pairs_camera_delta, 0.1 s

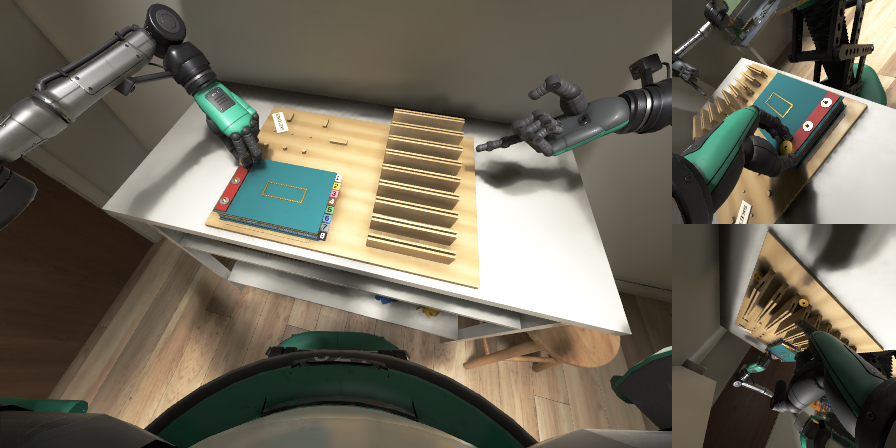R 290 -191 393, -94 -31 -12, -25 44 86, 56, tips 17 21 106, 27 143 97, 6 40 64, -10 38 59, -21 38 54. L -199 -142 516, 0 51 86, -81 -50 30, 19, tips 15 -30 125, 24 -62 126, 6 -65 126, -10 -43 56, -22 -41 51. Base. Head 1 52. Camera 446, 0 -49 -87

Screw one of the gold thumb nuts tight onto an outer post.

R: position x=-1 y=+0 z=+0 index index_x=+0 index_y=+0 index_z=+0 middle middle_x=+0 middle_y=+0 middle_z=+1 ring ring_x=+0 ring_y=+0 ring_z=+0 little little_x=+1 little_y=+0 little_z=+0 | L: position x=-1 y=+0 z=+0 rotation rx=-0.1 ry=-9.6 rz=-16.9 grip=+3 thumb thumb_x=+0 thumb_y=+2 thumb_z=-1 index index_x=+0 index_y=-2 index_z=-1 middle middle_x=+0 middle_y=-2 middle_z=-1 ring ring_x=+0 ring_y=+0 ring_z=+0 little little_x=+1 little_y=+1 little_z=+1 | base forward=+0 left=+0 turn_left=+0.0 | head pan=+0.1 tilt=-0.1
